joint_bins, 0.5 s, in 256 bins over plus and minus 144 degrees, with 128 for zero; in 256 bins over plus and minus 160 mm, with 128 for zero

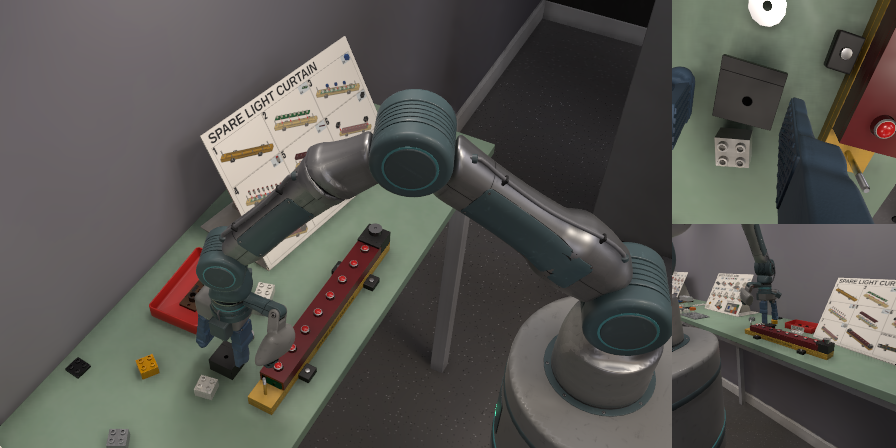R joints -16 46 94 -1 40 -69, 600 165 53, 0 -1 -100, -100 8 0, 60. Torso joints 245. Base. Camera 75 899 1276, 30 -64 -71, -91 -42 0

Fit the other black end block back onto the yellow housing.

128 131 127 128 126 128 171 128 128 128 128
